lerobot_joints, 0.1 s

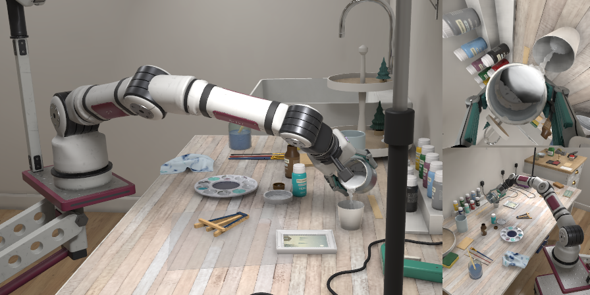R joints 89 72 48 43 8 65 -140, 726 -656 107, 78 13 -61, -59 50 -64, 72. Torso joints 274. Camera -220 -1530 532, 54 80 -27, 82 -57 -4
{"j1.pos": 88.8, "j2.pos": 72.1, "j3.pos": 47.5, "j4.pos": 43.1, "j5.pos": 8.1, "j6.pos": 64.7, "j7.pos": -140.4, "grip.pos": 60, "t1.pos": 273.6}

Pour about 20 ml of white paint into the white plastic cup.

{"j1.pos": 88.9, "j2.pos": 72.1, "j3.pos": 47.5, "j4.pos": 43.1, "j5.pos": 8.1, "j6.pos": 64.8, "j7.pos": -140.4, "grip.pos": 51, "t1.pos": 273.6}
